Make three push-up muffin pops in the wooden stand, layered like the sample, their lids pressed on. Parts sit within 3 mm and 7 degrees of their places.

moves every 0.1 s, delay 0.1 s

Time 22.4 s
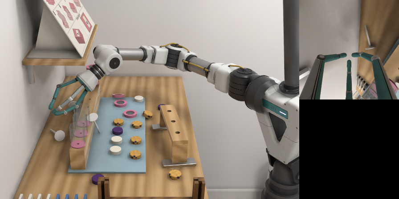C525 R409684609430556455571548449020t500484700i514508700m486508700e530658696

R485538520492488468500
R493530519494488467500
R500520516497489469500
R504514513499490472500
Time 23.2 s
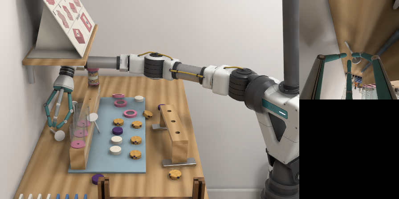C525 R407704619484577439593491464020t500484700i514508700m486508700e508659669

hold
hold
hold
R503501497
R504504494
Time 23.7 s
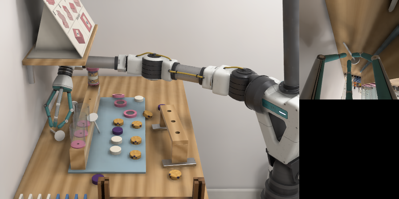C525 R407704619487578439593488465020t500484700i514508700m486508700e507659667

R504509490
R504512488
R503512488
R502510490
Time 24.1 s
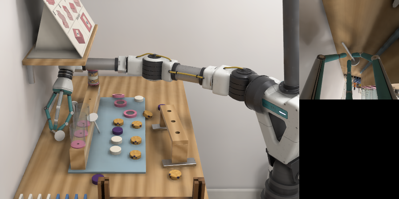C525 R408707617487578439593488464020t500484700i514508700m486508700e507660667

hold
hold
hold
R503499499t500503500i498498500m502498500
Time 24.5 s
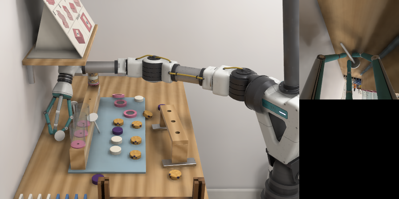C525 R407710614487578439593488464020t500484700i514508700m486508700e507661667

Rt500505500i496497500m504497500
Rt500505500i496497500m504497500
Rt500505500i495498500m505498500
Rt500505500i495498500m505498500
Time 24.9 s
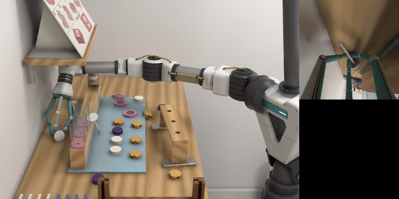C525 R408710614487578439593488464011t500489700i511506700m489505700e507661667

Rt500505500i499500500m501500500
Rt500503498i494496497m505498498
Rt500505497i489492495m509496496
hold
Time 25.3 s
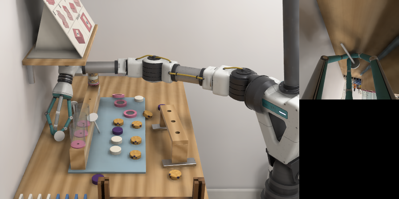C525 R408710614487578439593488464006t500492699i510506700m492504699e507661667

Ri490493496m508498497
Ri491495496
Rm507500498
hold
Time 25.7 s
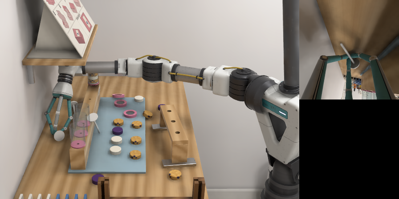C525 R408710614487578439593488464004t500493698i510505700m493502698e507661667

hold
R502496500
R502494499500501501500
R502492498500501502500
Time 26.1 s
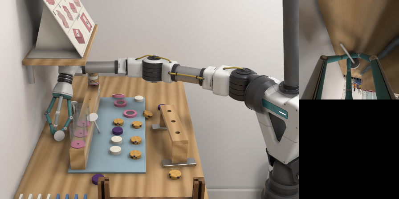C525 R408710614487578439593488464004t500493698i510505699m493503698e507661667

R502491495499501504500i490494496m507501498
R501488491498501507500
R500483487496502512500
R501471481494505520500
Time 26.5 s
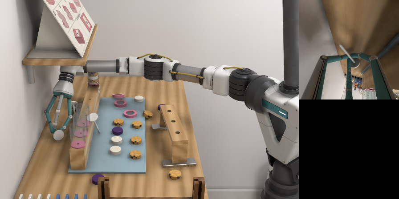C525 R407707612482577438593492463004t500493698i510505699m494503698e509661670

R504459476493508528500
R514449481495512531500
R526445490497515529500
R539448505503516520500
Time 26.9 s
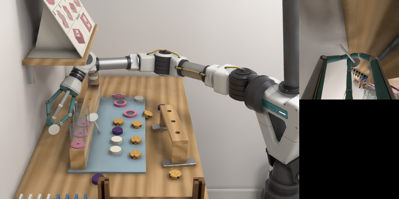C525 R406694606454564438587517454004t500493698i510505699m494503698e519661685

R548454517508516509500
R553463525514514497500
R554471529518512488500t501502500i489495496
R557477525520509481500
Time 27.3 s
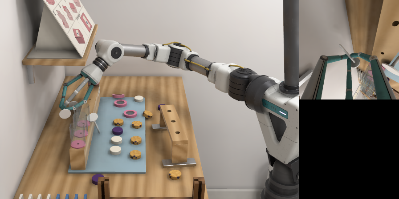C525 R421679612438564454575531442004t500493698i510505699m494503698e533657698

R560482517521505476500
R562488502519499474500
R561495487516494474500e474487478
R557503472510489477500
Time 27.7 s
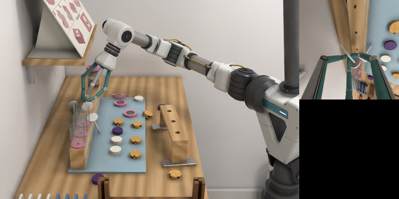C525 R441675619455585473579525444004t500493699i510505699m494503698e530654696

R552509462505486481500m506501499
R546515454501485485500
R541519449498484489500
R537521446496484491500
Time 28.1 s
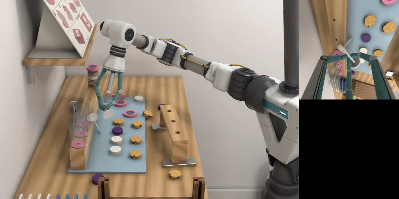C525 R459679606477594473590510458004t500493699i510505699m494504699e524652689

R534522445494483493500
R532523444493484494500
R530524444492484494500
R527525443493484494500e485507482
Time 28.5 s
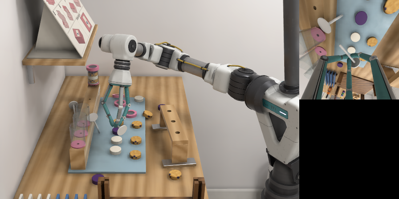C525 R471687587490593465597501476004t500493699i510505699m494504699e519653685

R525526442494483494500
R523526441496483493500
R522526439497482491500
R519525437501480488500
